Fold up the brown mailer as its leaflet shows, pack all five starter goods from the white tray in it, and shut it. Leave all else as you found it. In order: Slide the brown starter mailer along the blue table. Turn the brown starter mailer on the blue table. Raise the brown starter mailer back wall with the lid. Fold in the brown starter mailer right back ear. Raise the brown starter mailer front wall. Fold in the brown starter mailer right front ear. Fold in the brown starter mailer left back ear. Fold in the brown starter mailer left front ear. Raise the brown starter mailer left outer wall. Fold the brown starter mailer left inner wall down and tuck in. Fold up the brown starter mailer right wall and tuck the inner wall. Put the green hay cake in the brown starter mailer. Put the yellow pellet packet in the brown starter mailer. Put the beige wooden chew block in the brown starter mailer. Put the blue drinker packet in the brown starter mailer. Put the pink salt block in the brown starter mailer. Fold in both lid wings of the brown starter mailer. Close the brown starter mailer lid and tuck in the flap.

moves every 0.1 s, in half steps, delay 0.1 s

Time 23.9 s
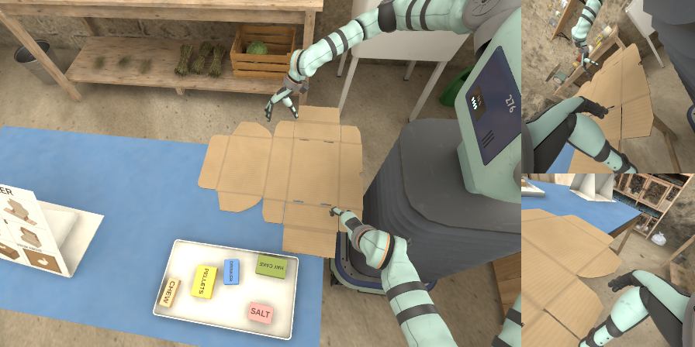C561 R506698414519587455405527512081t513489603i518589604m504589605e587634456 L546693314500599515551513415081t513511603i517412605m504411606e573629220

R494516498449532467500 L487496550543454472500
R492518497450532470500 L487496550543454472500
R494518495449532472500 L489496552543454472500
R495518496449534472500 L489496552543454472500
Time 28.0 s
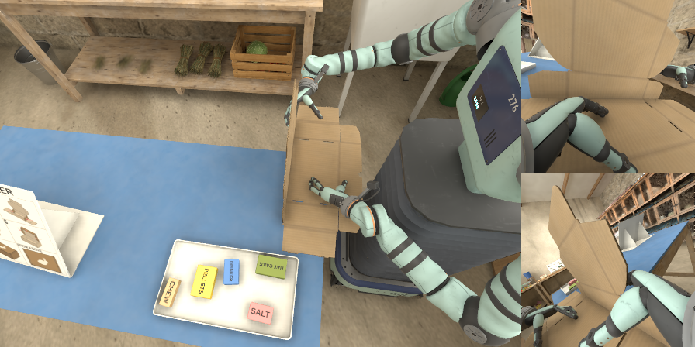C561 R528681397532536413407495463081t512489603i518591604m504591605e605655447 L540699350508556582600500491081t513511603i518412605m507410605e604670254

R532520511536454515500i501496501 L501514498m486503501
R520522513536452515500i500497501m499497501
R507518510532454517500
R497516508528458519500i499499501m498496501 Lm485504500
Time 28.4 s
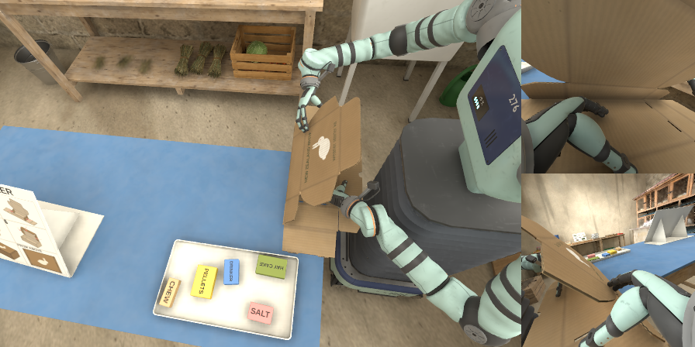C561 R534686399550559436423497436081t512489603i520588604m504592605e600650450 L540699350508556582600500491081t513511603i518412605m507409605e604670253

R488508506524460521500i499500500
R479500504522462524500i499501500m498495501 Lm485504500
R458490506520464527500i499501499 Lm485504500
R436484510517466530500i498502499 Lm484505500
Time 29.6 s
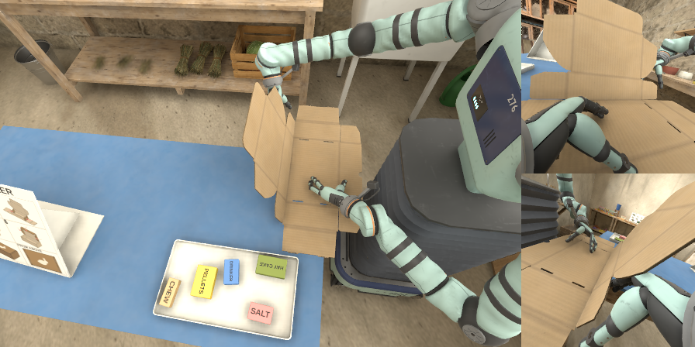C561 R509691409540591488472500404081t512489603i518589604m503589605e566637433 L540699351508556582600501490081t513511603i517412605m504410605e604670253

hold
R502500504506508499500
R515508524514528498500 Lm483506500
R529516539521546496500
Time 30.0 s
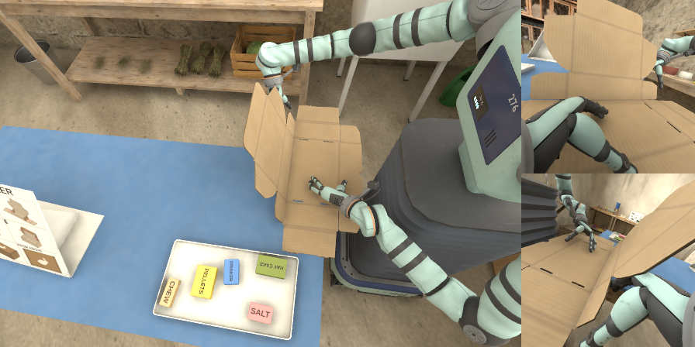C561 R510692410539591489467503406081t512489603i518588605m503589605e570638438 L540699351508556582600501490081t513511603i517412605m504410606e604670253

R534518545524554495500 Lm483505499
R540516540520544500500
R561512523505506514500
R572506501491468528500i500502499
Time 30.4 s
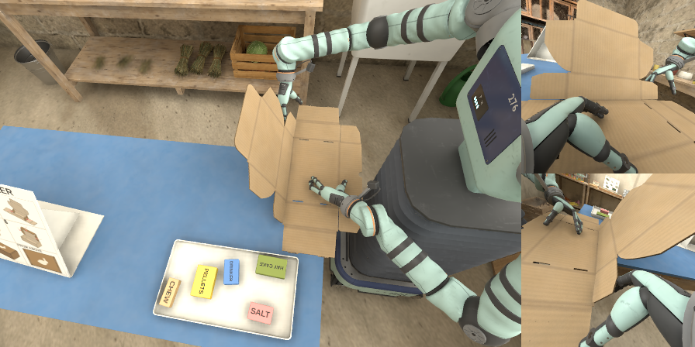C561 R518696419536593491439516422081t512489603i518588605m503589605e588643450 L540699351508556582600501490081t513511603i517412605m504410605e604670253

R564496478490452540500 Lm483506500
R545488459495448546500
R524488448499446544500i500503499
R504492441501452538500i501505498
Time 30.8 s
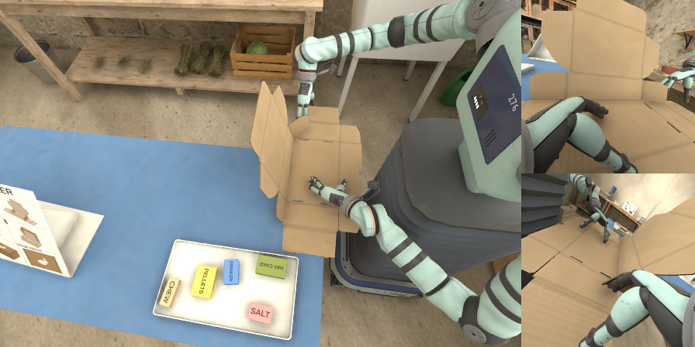C561 R530695414508600495468498405081t512489603i517586605m503589605e601648452 L540699351508556582599501490081t513511603i517412605m504410605e604670253

R492496437502472524500i500503499 Lm483507500
R483500435500492510500m500501500
R473504443499500504500i500501500m500502500e475522467
R463508455500500503500
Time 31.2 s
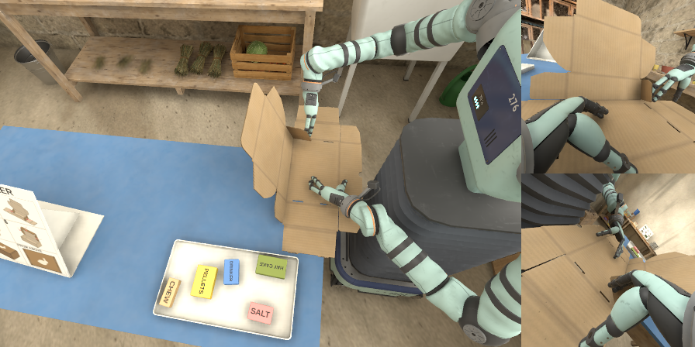C561 R527695401493600496486495401081t512489603i517589604m503589605e599653447 L540699351508556582599501490081t513511603i517412605m504410605e604670253

R458510466500500503500
R459508475500500503500
R477504488m500502500 Lm483508500
R505498504 L501512496492500491500
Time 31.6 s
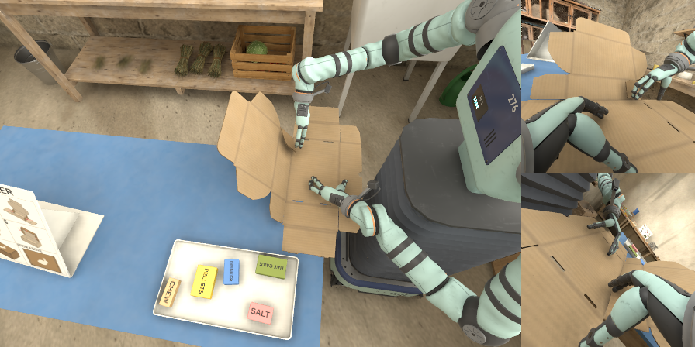C561 R519697394491600496486495401081t512489603i518589604m504590605e592654441 L540699351508556582599501490081t513511603i517412605m504410605e604670253

R539488529500500497500 L502496494474508501500
R556480552499502494500 L499482494460520510500m484507500
R550484570499506492500 L492484497458536513500
R547492567498506496500m500499500 L486488499463550513500
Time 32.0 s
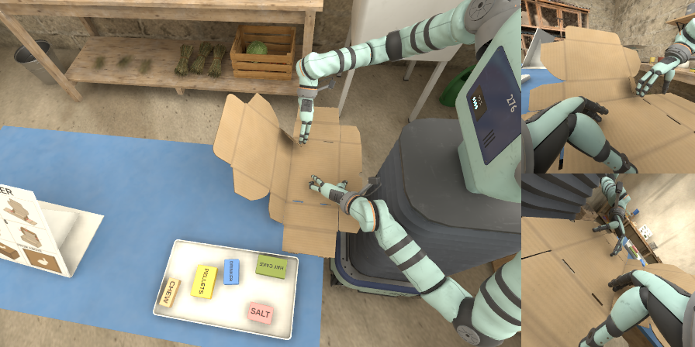C561 R527695403494600496485495401081t512489603i518589604m504591605e601651450 L540697350511572569597505478081t513511603i517412605m491415605e593667251

R577498534495500514500e601506522 L482488501466556512500m505497500
R608504498492494531500e646524501 L483488502465558514500m510495500
R623510479491490543500e668528478 L488486503465558514500m511495500
R624514470491490548500e675526448 L486486505466558515500m508497500
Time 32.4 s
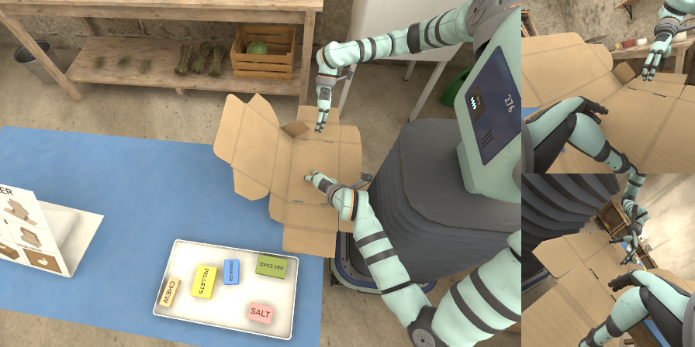C561 R545695408479597491487488402081t512489603i518589604m504590605e630654451 L536696350525588539579504439081t513511603i517412605m497412606e564652248

R619520461491490553500e674520420 L483490510472558521500
R612524456488488556500e665508396 L482494517480558527500
R606528454488488556500 L482498524487556530500
R589538461493492550500 L480500527493556532500
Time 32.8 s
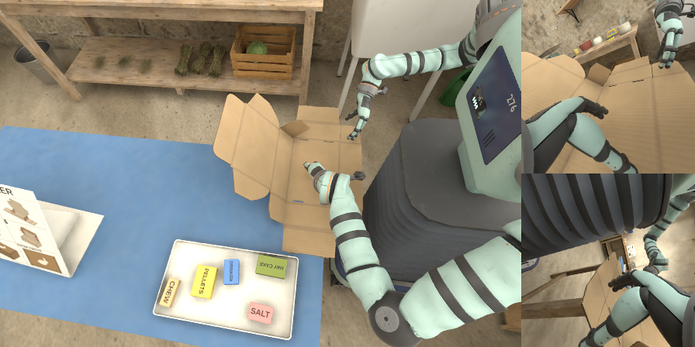C561 R569700399444580480502478403081t512489603i518589604m504590605e665656430 L533695352519598511546502411081t513511603i517412605m503411606e548640256

R547566477496496532500 L481502528495558536500
R512578491498496513500 L483502527495558536500
R498548499 L480504527495556536500
R497514500 L484504525496550532500
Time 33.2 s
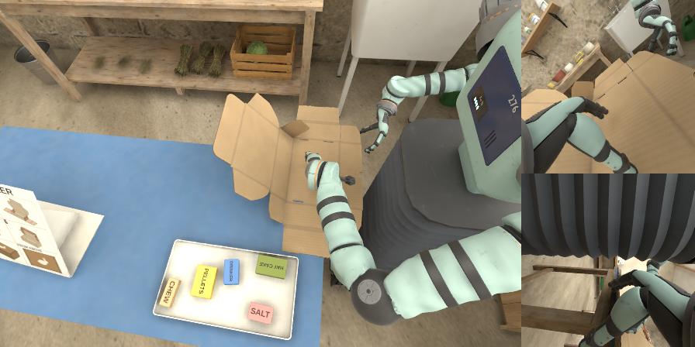C561 R577713395429567476510475404081t512489603i518589604m504590605e668659419 L527696358495600504503504400081t513511603i517412605m503411606e541635265

L492500514498528519500
R502496497502500501500
hold
L502498497500500500500
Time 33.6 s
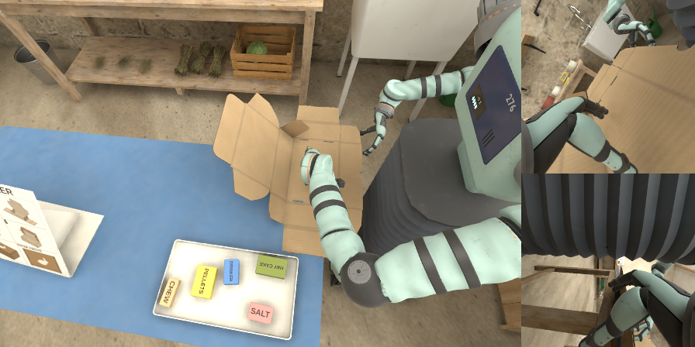C561 R577714395429567476510476403081t512489603i518589604m504590605e668659419 L525697361484599505485503401081t513511603i517412605m503411606e540633268

hold
hold
L501496498
R497498500 L501498498
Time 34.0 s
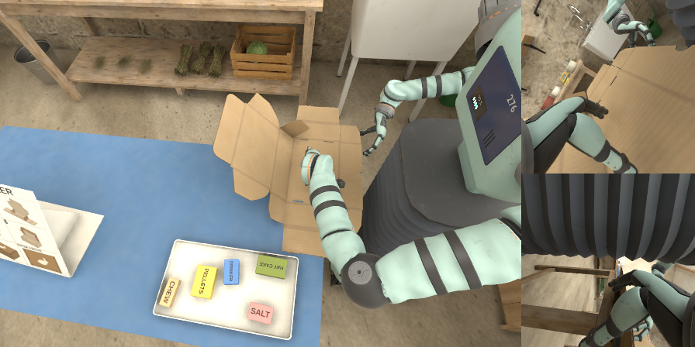C561 R577714395430567476510476403081t512489603i518589604m504590605e668659419 L525697361484599505485503401081t513511603i517412605m503411606e540633268

R483498502500502500500 L501510496
R469500502 L499520494498502499500
R466500502 L500524497496502499500
R473492503 L500520500494500501500
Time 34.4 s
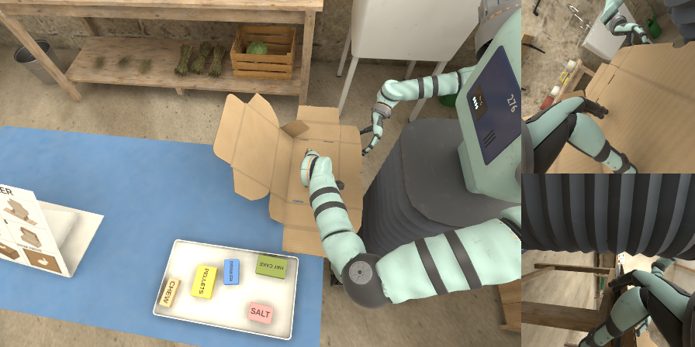C561 R572714395429567476509476403081t512489603i518589604m504590605e664661420 L525700360485599504484502401081t513511603i517412605m503411606e540634269

R486466502499500494500 L501516498
R494444501498500486500 L501518498494498501500m501499500
R490438503497500478500e494486545
R480438503493500472500 L500518500i501498499m502500501
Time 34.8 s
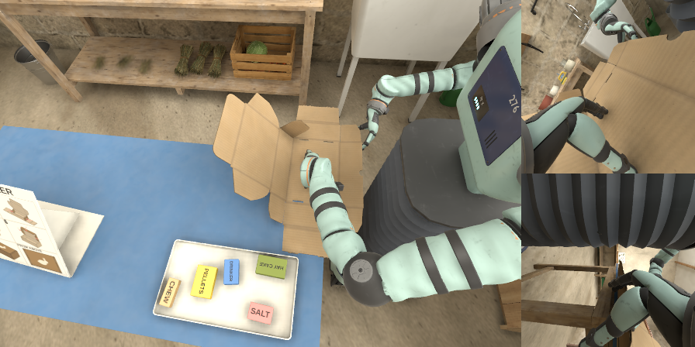C561 R570707396434572476508475404081t512489603i518589604m505589606e662659427 L525701361484599504485501401081t512511603i517412604m502410604e540635269

R469440505493502470500m497501500
R462446507495502466500 Lt502498501m502499502
R461450506502506464500 Li502497499
R458456506509508462500m496502499 Lm502499502
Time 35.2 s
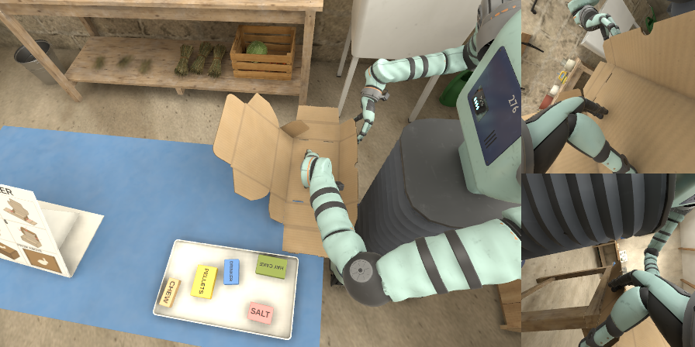C561 R564695397453585475500472404081t512489603i518589604m505588606e650656443 L525701361484599504485502401081t512512603i517413605m503411604e540635269

R451464506513508465500
R445472507515508469500m495503499 Li501497499
R444486508516508472500m495503499e407488528 Li501497499m503498502
R444498508517506478500m495502499 Lt502497501
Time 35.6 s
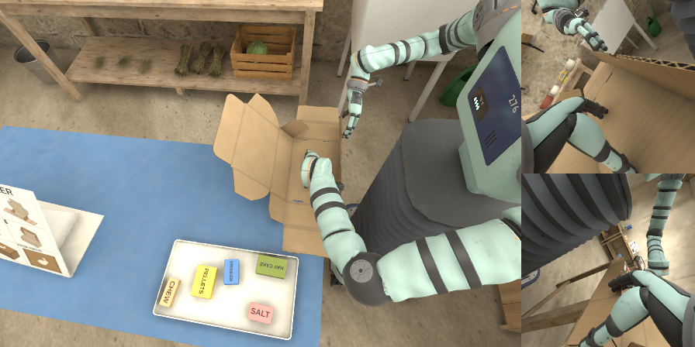C561 R555689398475596488490485402081t512489603i518589604m505590605e630652453 L525701361484599504485502401081t512511603i518411604m503411605e541635269

R452508507515506484500
R464512505511504488500m496500500
R479508504506502495500 Li499501500
R498500503m495499500 Li499502501
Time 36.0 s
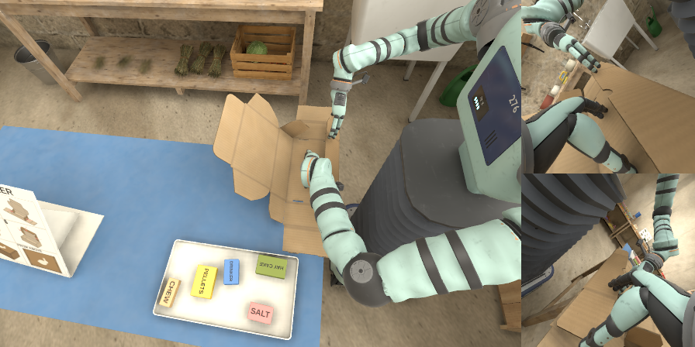C561 R547691399486599498486496401081t512489603i518589604m505591604e618651454 L525701361484599504485502401081t513511603i519409603m503410605e541635269

R523490499500502507500m494499501 Lt502497501
R544482495499502512500m494498501
R556488492501502516500m496497501
R559500494502502517500e585508486
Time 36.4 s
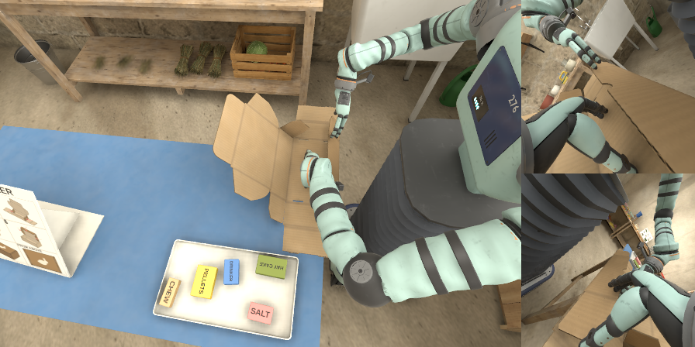C561 R553688398480598498486495401081t512489603i518589604m500591605e629650455 L525701361484599505485502401081t513511603i518410604m503410605e541635269

R551512495501500516500m500498500 Lt502497501
R539520501502500514500m501498500
R531528533502500511500m502499500
R526534562502500511500m503500500
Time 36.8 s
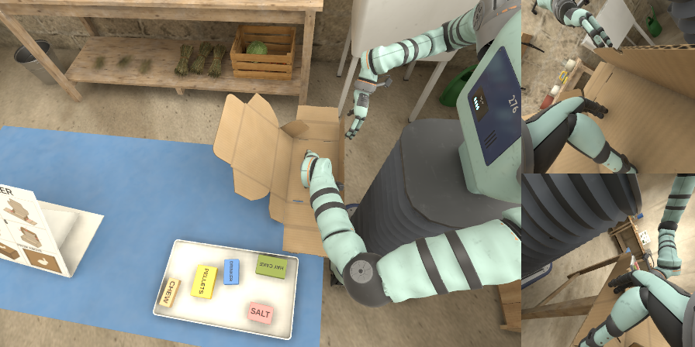C561 R563691399468595500486495401081t512489603i518589604m500589605e645650451 L525701361484599505485502401081t513511603i518410604m503410605e540635269

R518536576502500514500m503501500e562482491
R511534573502500517500
R505520544503500512500
hold
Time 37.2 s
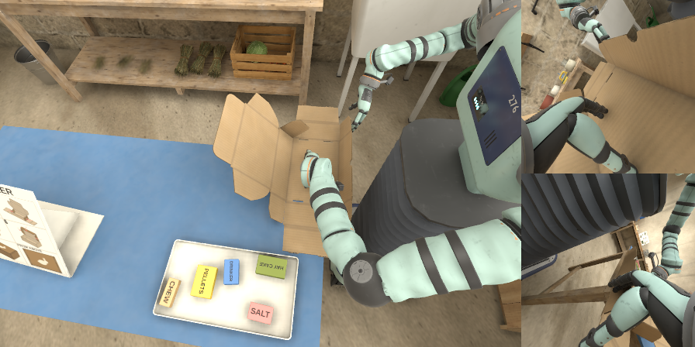C561 R566698414458591501487495401081t512489603i518589604m503589605e655647449 L525701361484599505485502401081t513511603i518410604m503410605e540635269

R499500502 Li500501500m503498501
hold
hold
hold
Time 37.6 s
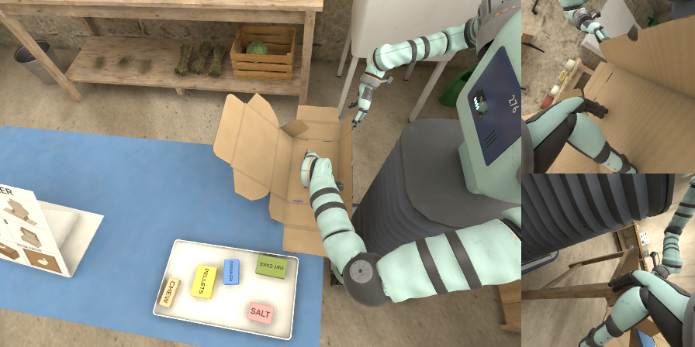C561 R566699414457590501487495401081t512489603i518589604m503589605e655647449 L525701361484599505485502401081t513511603i518411604m503410605e540635269

Lt502496500
R497500500
R496500499 Lt502496501
Lt503494502
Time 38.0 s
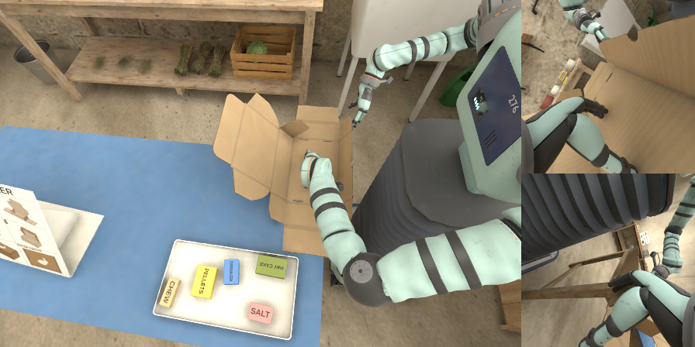C561 R566699414457590501487496401081t512489603i518589604m503589605e655648449 L525701361484599504485502401081t513511602i518411604m503410605e540635269

Lt503493502
Lt503492502
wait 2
R497498508499500502500 Lt502494501
R490498513499498502500 Lt502495501
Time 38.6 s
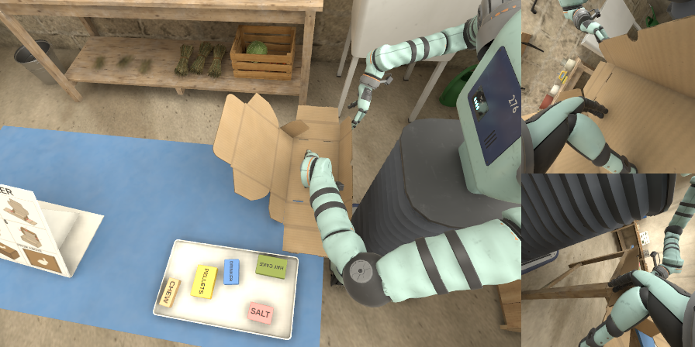C561 R566699414457590501487495401081t512489603i518589604m503590605e655648449 L525701361484599504485502401081t513510603i518411604m503410605e540635269

R465500514497498490500 Lt502496500
R438498513496498475500 Lt502497500
R426486502495498459500 Lm503500501
R426476485494500451500 Li500502500
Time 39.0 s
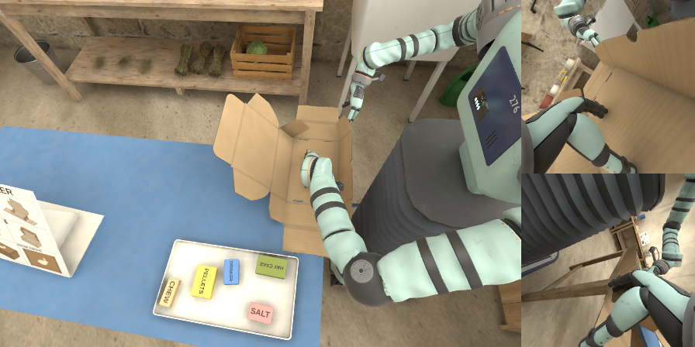C561 R557699416468595498488494401081t512489603i518589604m504590605e636647457 L525701361484599504486501401081t513509603i518411604m503410605e540635269

R435476460494502451500 Li500503500
R447480441493502455500 Li500504501
R468488432495500469500e416512480 Li500504501
R490496430498500486500 Li500505502
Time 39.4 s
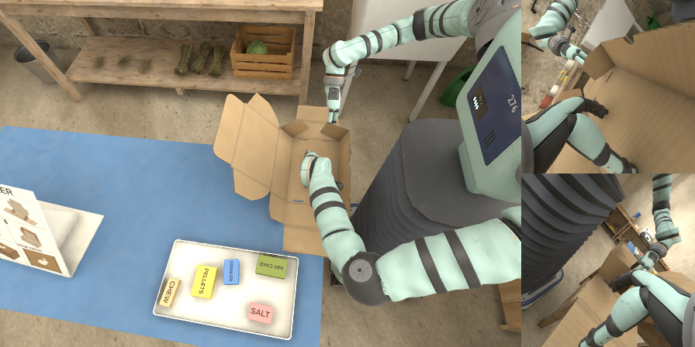C561 R546695406502600494486495401081t512489603i518589604m504589605e611646457 L525701361484599504486501401081t514510602i518413604m504410605e540635269

R508504439499500494500 Li500507502
R520508450498500496500 Li500508502
R528510459 Lt501496500i500509502
R532510467498500499500 Li500510502
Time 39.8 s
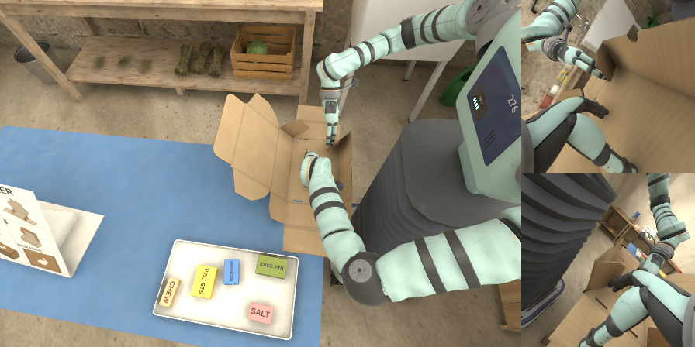C561 R548696394508599494486495401081t512489603i517588605m503589605e609650454 L525701361484599504485502401081t514510602i518414605m504411605e540635269

R520506483i501502499 L502520497t500496500i500510502
R502500501 L502516497i500511502
R477488531500500503500 L502492497t500497501i500512502m502498501
R459480559501500506500 L501466488
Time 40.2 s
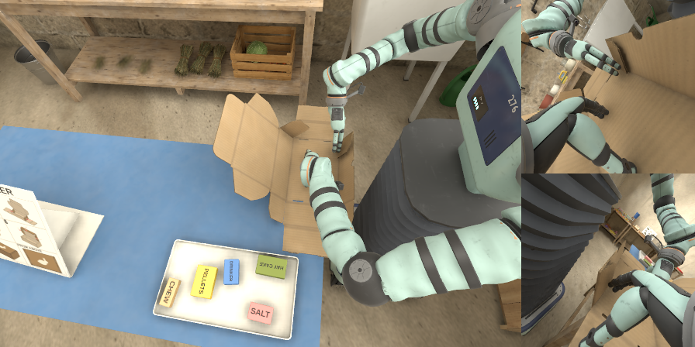C561 R551697392508599493486494401081t512489603i518590604m503590605e610650454 L525700361484599504486501401081t514507602i517416605m504410606e540634269

R470482580501500508500 L491466446496500495500t499502501i500505501m499500500
R491480586503500510500 L484484398500500490500t499504501i500490499m498501499e513476415
R493446562506500515500i500499501 L483494375504500488500i500487498
R480412530510500517500e497460528 L481498371504500488500i500489498
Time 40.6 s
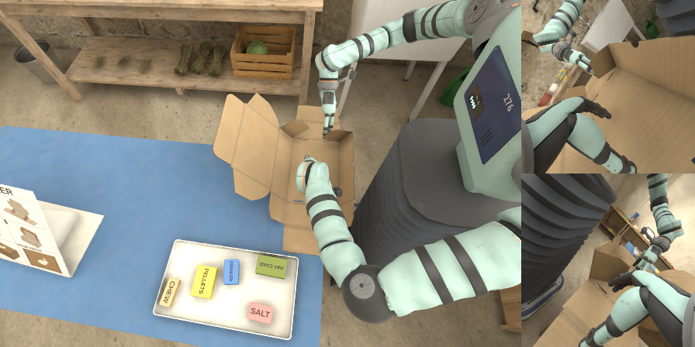C561 R545693409502600494486495401081t512489603i518590604m503590605e612642461 L522696346489599503486501401081t513510603i518419606m504410606e542629253

R462418487508500513500 L479500375502496487500
R451442449504500511500 L475500382500490483500
R452470417501500508500 L474498404492474474500
R461488399500500507500 L474494424483458465500
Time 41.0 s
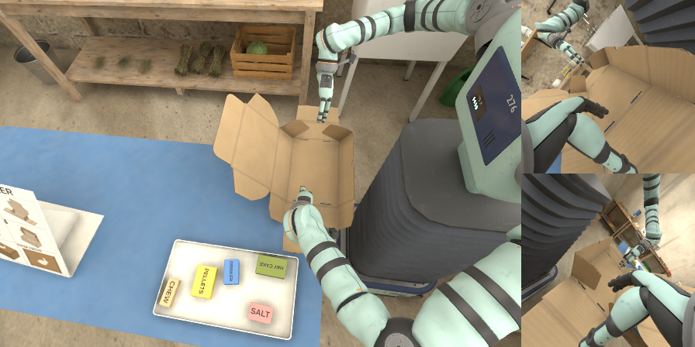C561 R536678404491600500486498401081t512489603i518589604m503590605e602640459 L518696320501600504492504400081t513510603i517413605m504410605e549624238

R469498390498500509500e440540443 L474492431480448460500
R476506388498500509500e446544435 L472492434480448460500
R481520398498500506500e456542435 L462492447478454459500
R485538416499500504500e472540437 L446492462478460456500
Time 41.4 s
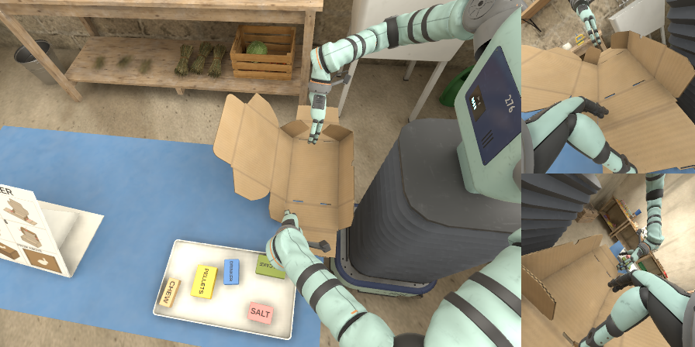C561 R528678380486599499487497401081t512489603i518589604m503590605e590648447 L512695305531595495527486405081t513510603i517413605m504410605e547618237

R491570448e501544446 L426492495481470456500
R498594479 L418492526487482460500
R505584496 L441498556499496477500
R507558500502500501500 L468504571510504497500
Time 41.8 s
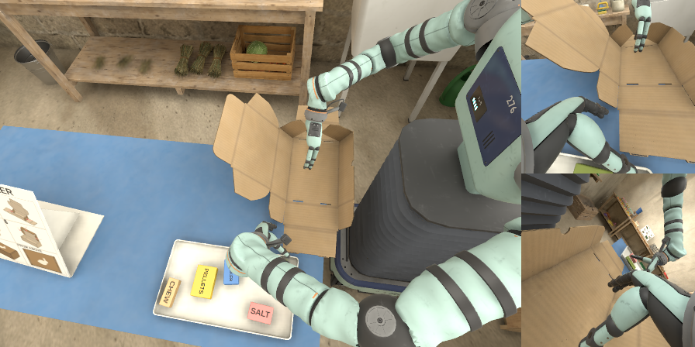C561 R526695370485599499487497401081t512489603i518589604m503590605e592656437 L497693306560580494537466414081t513510603i517413605m504410605e536621260

R506538499504500501500 L490504547
R505528496507502500500
R504516498
L501500498
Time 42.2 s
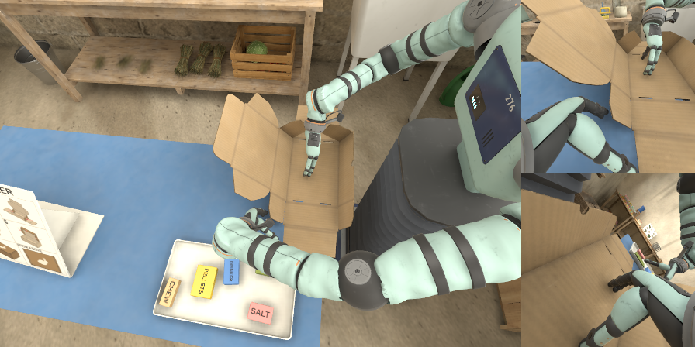C561 R527701370484599501486499401081t511489603i518589604m502589604e593658436 L495694314559580496536469412081t513510603i517413605m504410605e535623266

Rt502501501m502501502
hold
Rt503502501
Rt503502501
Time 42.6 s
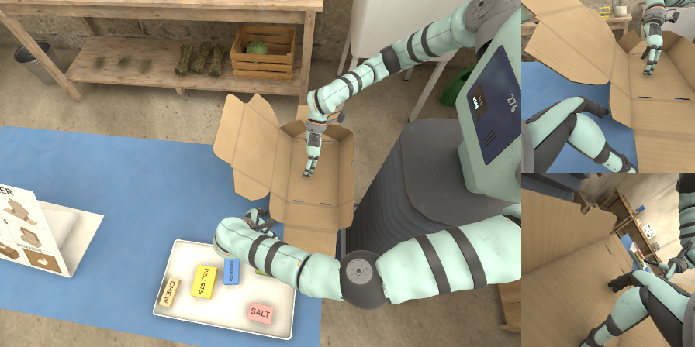C561 R527701370484599500486498401081t512489603i518589604m503589605e593658436 L494694314559581496536469412081t513510603i517413605m504410605e535624266

Rt503502501i500501500m502502502
L503498500
L508498499503502500500e504510491
Rt503502501 L537504487510512510500
L577512473523528527500
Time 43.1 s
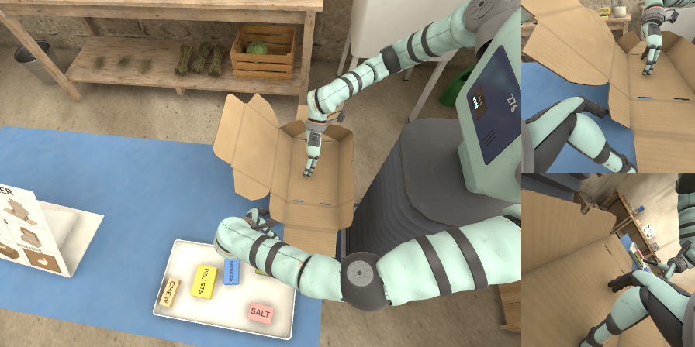C561 R527701370484599500486497401081t512489603i518589604m503589605e593658436 L496694314558581496534471411081t513510603i517413605m504410605e537625260

Rm502502501 L584504478527534537500
L558490496523532537500i501498499
Rt503503501 L534484511517528535500i501497499
L525482513515526534500
